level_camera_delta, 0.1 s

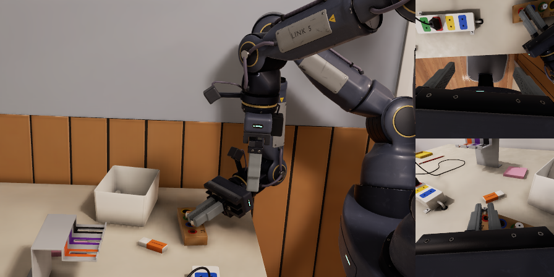R 4 552 1069, -73 31 -60, -64 0 77, 10. L 106 388 950, 0 100 0, 10 0 100, 110. Camera 604, 2 33 95, 100 -5 0

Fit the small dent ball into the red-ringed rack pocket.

R498510500500500500498 L500500500
